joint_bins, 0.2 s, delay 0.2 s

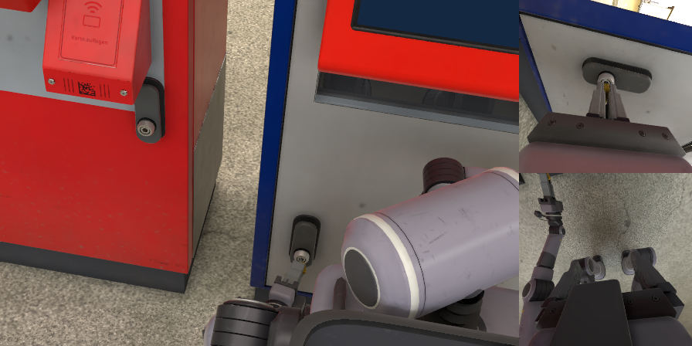R joints 99 11 -86 104 -80 93 -86, 341 2 646, 0 0 -100, 0 -100 0, 94. L joints 29 12 -69 26 -115 -47 84, 572 206 292, 98 -20 -7, 7 1 100, 9. Torso joints 10. Camera -577 187 1750, 70 7 -71, 17 -98 6

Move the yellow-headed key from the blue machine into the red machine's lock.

128 128 128 128 128 128 128 255 113 146 136 166 137 132 106 0 128
